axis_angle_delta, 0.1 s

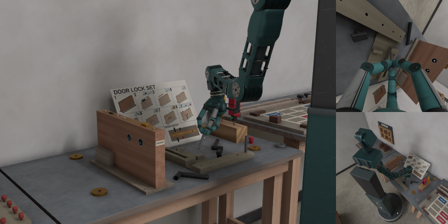R 348 -177 122, 14 63 -77, 45 65 61, 3, tips 0 -9 151, 8 5 152, -10 6 152. Base. Camera -189 1386 592, 40 -89 -23, -91 -41 0

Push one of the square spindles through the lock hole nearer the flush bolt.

position: 2.6 4.5 1.7; rotation: 0.72 -0.65 -0.25 12.2; gripper: 0.5; thumb: 0.0 1.6 -0.9; index: -2.1 -1.1 -1.5; middle: 2.1 -1.2 -1.5
base: 0.0 0.0 0.0
